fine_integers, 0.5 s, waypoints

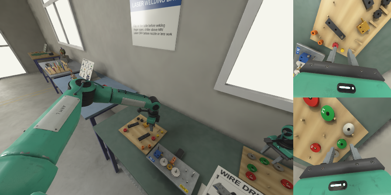R 639 -575 66, 0 0 -100, 92 38 0, 51. L 645 116 102, 0 -1 -100, 99 -11 0, 36. Base. Camera 143 21 690, 81 22 -55, 26 -96 0
63930,-57545,6646,17474,26069,51,5070,64508,11612,10180,23367,20978,-99,3633,0,0,0

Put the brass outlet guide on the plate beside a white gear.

63952,-57540,6647,17475,26070,53,5070,70466,17044,8954,15387,27393,-140,4034,5,16,0
